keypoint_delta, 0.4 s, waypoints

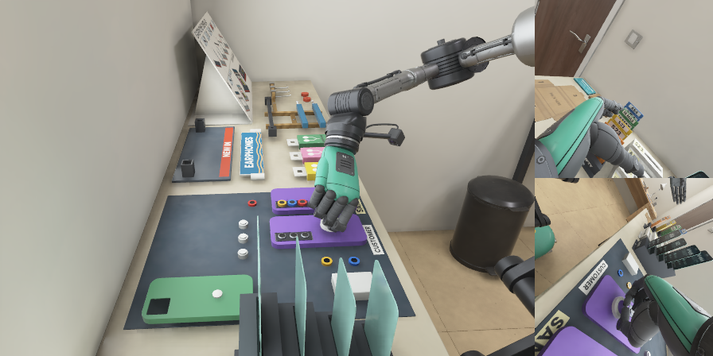R 97 415 534, -35 94 -3, 6 -1 -100, 0, tips 17 39 101, 20 55 101, 6 44 66, -10 41 59, -21 40 54. L 200 191 -53, -79 24 57, 59 3 81, 96, tips 15 12 123, 21 -106 124, 4 -106 125, -13 -107 122, -28 -104 102. Base. Camera 431, -1 51 86, 100 1 0

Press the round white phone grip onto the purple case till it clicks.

R489470510500500518504500482t500485506i497514507m500500507r500500504l500499504 L498499501501501500501501500 B499500500
